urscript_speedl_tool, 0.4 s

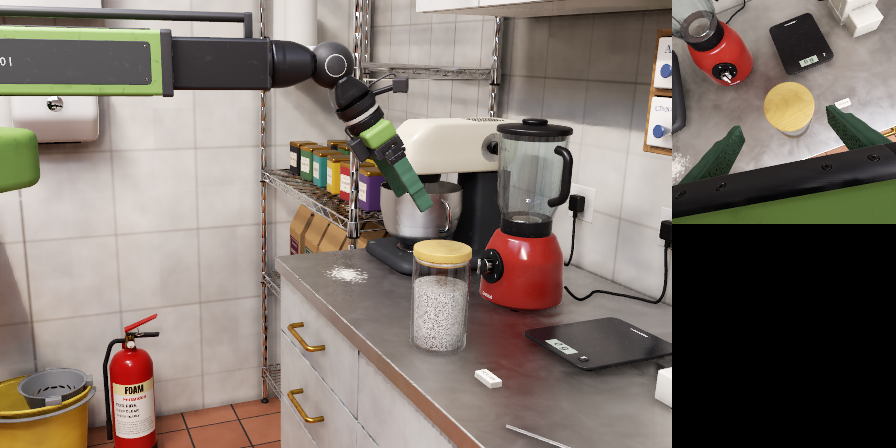R 131 233 1162, 54 83 13, 23 0 -97, 110. Camera 504, 0 24 97, 100 -2 0

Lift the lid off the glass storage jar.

speedl(in_tool([-0.055, 0.000, 0.083, 0.00, 0.00, 0.00]), a=5)
rq_move(0)
